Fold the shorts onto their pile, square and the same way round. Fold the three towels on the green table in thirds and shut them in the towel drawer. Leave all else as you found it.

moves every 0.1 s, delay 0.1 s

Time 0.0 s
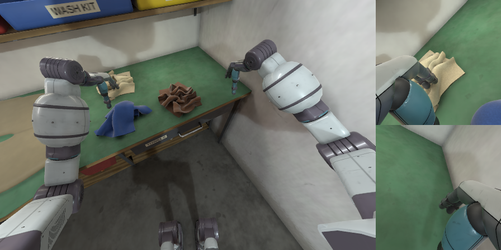C557 R562620399500600501493499600119t521487652i530630654m506630655e629599283 L397619373500600501506501400119t521514652i530370654m506370654e387629253 E496557

hold
E509496
E533488
E567475
E601462
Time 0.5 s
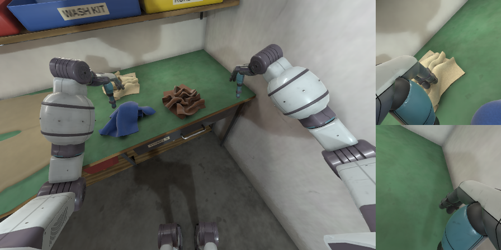C555 R573621394500600501500499600119t521487652i530630654m506630655e632600273 L407620379500600501500501400119t521514652i530370654m506370654e389629260 E500555

E625453
E636449
E630451
E610459
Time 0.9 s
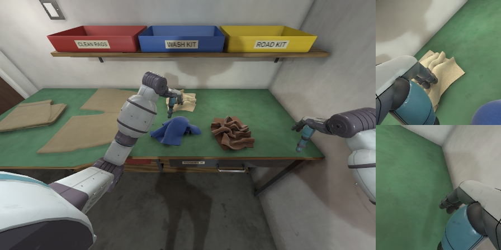C544 R644625334500600500549499587119t521487652i530630654m506630655e636604200 L493624402500600501451501413119t521514652i530370654m506370654e418634308 E529544

E577471
hold
hold
hold
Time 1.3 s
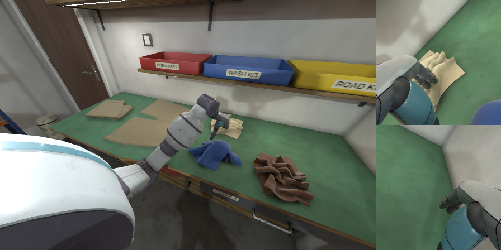C537 R671628280501600500575499567119t521487652i530630654m506630655e620607156 L549627394501600500425501434119t521514652i530370654m506370654e448637328 E548537

hold
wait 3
R500497500 L500497500
R500490500e495500505 L500490500e496489504
R501480501e492495508 L501481501e493478505
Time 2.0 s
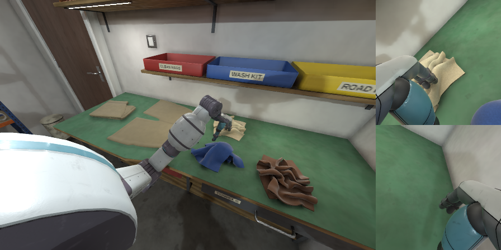C537 R672628278501600500575500566119t521487652i530630654m506630655e620607154 L551627393501600500424501435119t521514652i530370654m506370654e450637329 E549537

R501473501501500499500e492488508 L500473501501500499500e493471506
R500470501e493486508 L500470500e494470506
R500472500e494485507 L500471500e496471505
R500475500e494482506 L501475501e497473502
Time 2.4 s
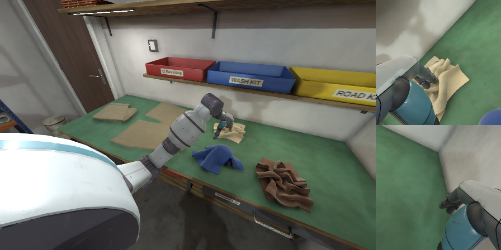C537 R674626280501600501575498566119t521487652i530630654m506630655e619612159 L553625395501600501425502434119t521514652i530370654m506370654e449634333 E549537

R500479500e494482504 L501479500e496474500
R500480500e493482504 L500479500e495473500
R500480500e492482504 L499481500e494473499
R499483500e490483504 L499483500e493473498
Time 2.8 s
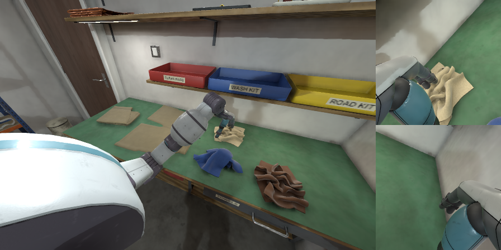C537 R677626283501600501575498566119t521487652i530630654m506630655e619614164 L556625397501600501424502435119t521514652i530370654m506370654e450633337 E549537

R499490499e488484503 L499489499e491474496
R499501499499500501500e488493503 L499499499499500501500e492483496
R499506499e493501503 L499505499e495494498
hold
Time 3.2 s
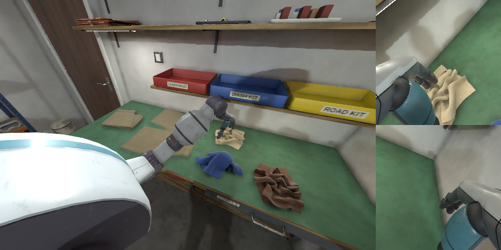C537 R681632286501600501575499566119t521487652i530630654m506630655e618619169 L560630401501600501424501434119t521514652i530370654m506370654e451633339 E549537

hold
hold
hold
B500501501
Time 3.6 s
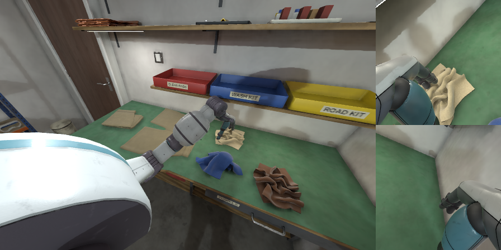C537 R680633285500600500575500566119t521487652i530630654m506630655e617620169 L560631400500600500424500435119t521514652i530370654m506370654e451633339 E549537

B499503502
B498506503
B497510505
B496513507
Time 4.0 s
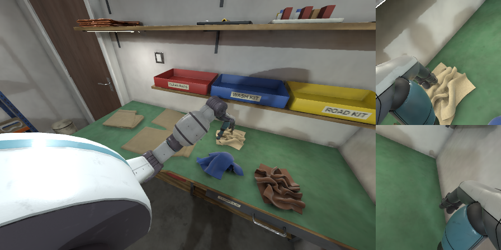C537 R680633285500600500575500566119t521487652i530630654m506630655e617620169 L560631400500600500424500435119t521514652i530370654m506370654e450633339 E549537

B496516508
B495518509
B494521511
B493524513
